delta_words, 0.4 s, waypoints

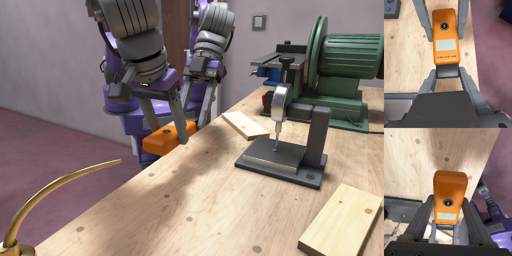R -47 211 460, 17 94 29, -88 1 48, 51. L -6 212 534, -26 83 -49, -88 0 47, 42. Camera 328, -1 39 92, 100 2 0

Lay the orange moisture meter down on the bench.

R right 7 away 9 tipaway 1 ccw 1 close 10 L right 1 near 1 tipnear 1 ccw 1 close 10
